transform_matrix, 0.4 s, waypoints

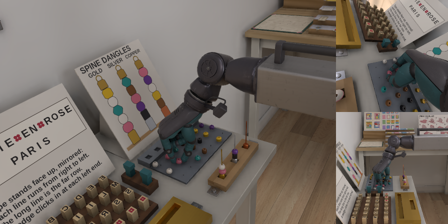R 698 354 821, -7 -2 -100, 46 88 -5, 0, tips 15 38 122, 16 63 122, 7 33 77, -8 29 69, -16 30 60. Base. Camera 186 635 1300, 76 -39 -51, -51 -85 -11
matrix: -0.883 0.463 -0.074 0.698 0.466 0.885 -0.018 0.354 0.058 -0.050 -0.997 0.821; gripper: 0.000; thumb: 0.015 0.038 0.122; index: 0.016 0.063 0.122; middle: 0.007 0.033 0.077; ring: -0.008 0.029 0.069; little: -0.016 0.030 0.060
base: 0.000 0.000 0.000

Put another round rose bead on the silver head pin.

matrix: -0.883 0.463 -0.074 0.688 0.466 0.885 -0.018 0.339 0.057 -0.050 -0.997 0.858; thumb: 0.015 0.042 0.121; index: 0.016 0.061 0.122; middle: 0.007 0.033 0.076; ring: -0.009 0.030 0.068; little: -0.017 0.031 0.062
